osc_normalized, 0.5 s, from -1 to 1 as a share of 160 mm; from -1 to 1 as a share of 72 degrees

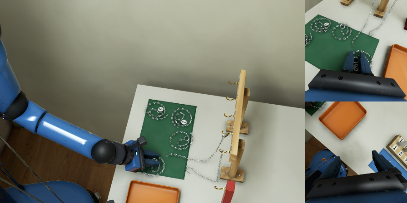R 463 4 100, 31 24 -92, 88 -44 18, 94. L 485 305 23, 59 43 -69, 50 -86 -10, 19. Camera 758 -260 1422, -22 48 -85, 93 38 -3

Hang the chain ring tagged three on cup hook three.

[0.000, 0.000, 0.000, 0.000, 0.000, 0.000, -1.00, 0.032, 0.037, 0.356, -0.050, -0.046, 0.061, 0.64]
